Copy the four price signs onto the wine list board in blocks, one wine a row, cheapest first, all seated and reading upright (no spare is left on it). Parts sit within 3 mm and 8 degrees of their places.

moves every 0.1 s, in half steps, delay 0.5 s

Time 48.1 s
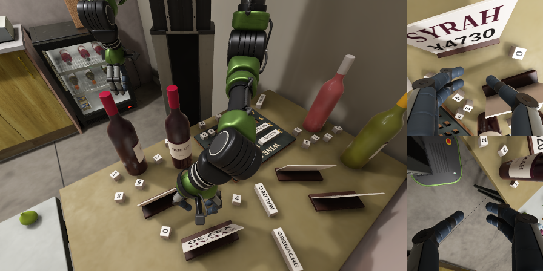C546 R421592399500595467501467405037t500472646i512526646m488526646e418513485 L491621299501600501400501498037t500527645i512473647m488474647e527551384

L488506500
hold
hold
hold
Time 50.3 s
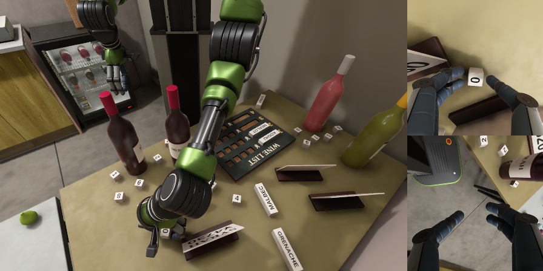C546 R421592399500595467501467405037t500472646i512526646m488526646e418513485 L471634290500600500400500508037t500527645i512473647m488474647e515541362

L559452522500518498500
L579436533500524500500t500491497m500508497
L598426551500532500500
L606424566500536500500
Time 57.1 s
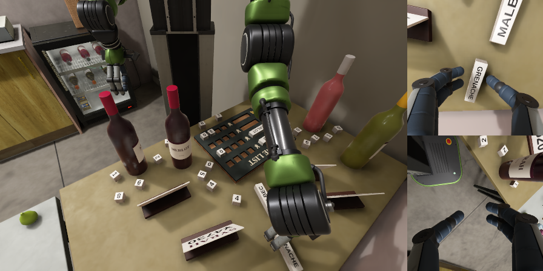C546 R421592399500595467501467405037t500472646i512526646m488526646e418513485 L549628285497600500592503539037t500527645i512473647m488474647e532541360

hold
hold
hold
hold
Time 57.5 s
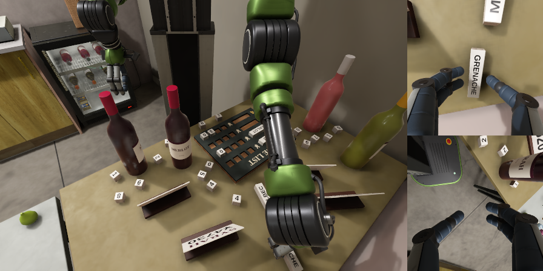C546 R421592399500595467501467405037t500472646i512526646m488526646e418513485 L551630281499600500596500528037t500527645i512473647m488474647e532537354

L500498504
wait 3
L500516502
L500530502
L500528502
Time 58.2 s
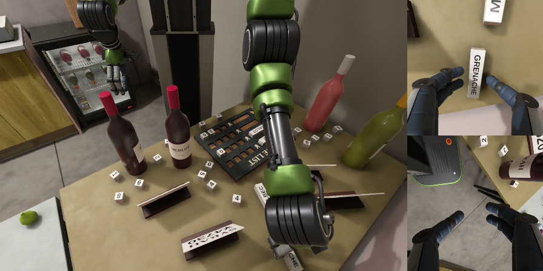C546 R421592399500595467501467405037t500472646i512526646m488526646e418513485 L551630281500600500596501528037t500527645i512473647m488474647e532538354

hold
hold
hold
hold
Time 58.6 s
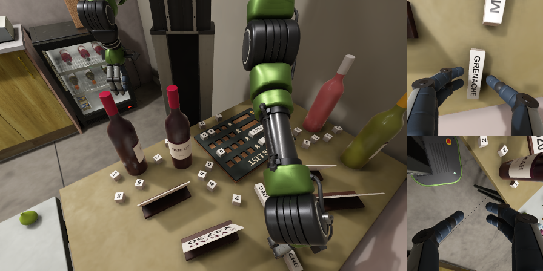C546 R421592399500595467501467405037t500472646i512526646m488526646e418513485 L551632281500600500596501528037t500527645i512473647m488474647e532538354

L500500502t500492500i500508500m500509500
L500502502t500489500i500512500m500512500
Lt500492500i500508500m500508500
L500498502500502498500t500495499i500504499m500504499
L496484508500510500500t500489496i500507497m500508497
L491468516500518500500t500482492i500513495m500514494
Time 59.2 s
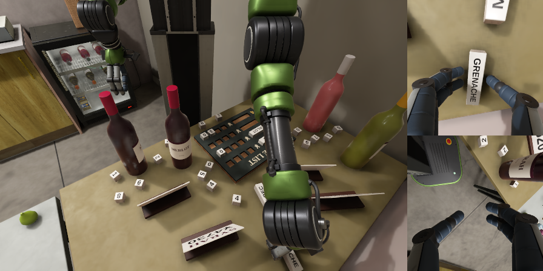C546 R421592399500595467501467405037t500472646i512526646m488526646e418513485 L551634281500600500596501528037t500527645i512473647m488474647e533535351

L483454531500532502500i500513495
L477448543502546500500t500482492i500515494m500516494
L470452561504560500500t500483493i500515495
L465460577504572500500
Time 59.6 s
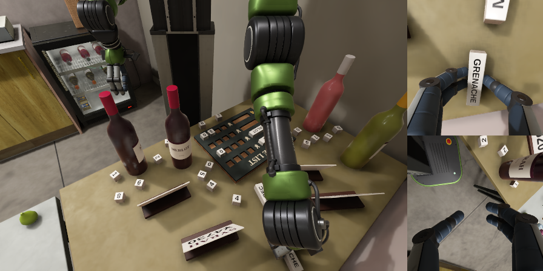C546 R421592399500595467501467405037t500472646i512526646m488526646e418513485 L551635281500600500596500528022t500520646i512481647m488481647e532535351

L461472599504582500500
L460480619502588498500
L459488637500594500500
L459492649498596500500
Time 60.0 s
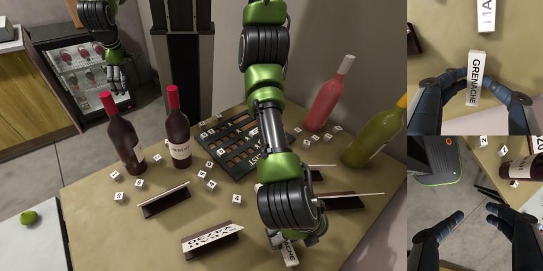C546 R421592399500595467501467405037t500472646i512526646m488526646e418513485 L548628285499600500599501511019t500518644i512482646m488482646e531544365

L461496653496596502500
L465500649496590502500
L469502637498582504500
L472504621500570502500
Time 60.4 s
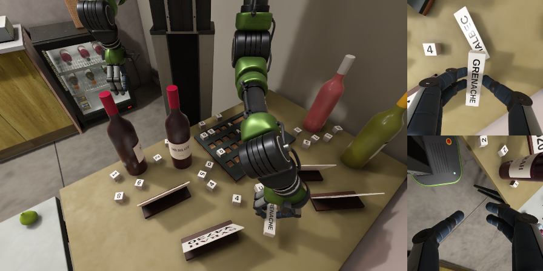C546 R421592399500595467501467405037t500472646i512526646m488526646e418514485 L542623301501600503593500464019t500518644i512482646m488482646e530553391

L479504593500554502500
L486504567500538502500
L493502536500522502500
L496502514
